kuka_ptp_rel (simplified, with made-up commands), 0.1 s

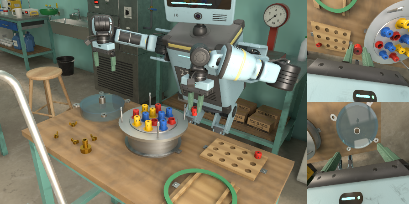R joints 133 63 -82 109 -75 109 -131, 443 -338 1095, 0 0 -100, 0 -100 0, 110. L joints 128 43 -84 101 -79 102 -120, 499 217 1060, 0 0 -100, 2 -100 0, 25. Torso joints 411. Base. Camera 1315 649 1522, -71 -55 -43, -62 79 1

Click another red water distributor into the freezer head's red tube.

R: PTP_REL {A1 0.06, A2 0.00, A3 0.03, A4 -0.01, A5 0.03, A6 0.05, A7 0.00}
L: PTP_REL {A1 0.39, A2 -3.79, A3 -0.38, A4 -2.86, A5 0.05, A6 -0.33, A7 0.91}
L: GRIP(15.4)
